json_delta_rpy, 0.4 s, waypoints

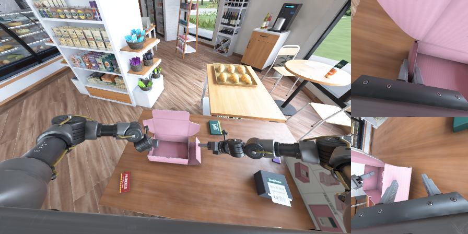R 517 -157 58, 41 62 -67, 29 -78 -55, 63. L 527 178 39, 51 -2 -86, -4 -100 0, 9. Base. Camera 127 4 735, 68 4 -73, 6 -100 0

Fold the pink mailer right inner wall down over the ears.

{"right": {"position": {"x": 4.0, "y": 49.8, "z": 16.4}, "rotation": {"roll": 13.5, "pitch": -1.3, "yaw": 8.0}, "grip": 0.62}, "left": {"position": {"x": 0.8, "y": 0.8, "z": -8.2}, "rotation": {"roll": -0.1, "pitch": 0.6, "yaw": 0.2}, "grip": 0.06}}
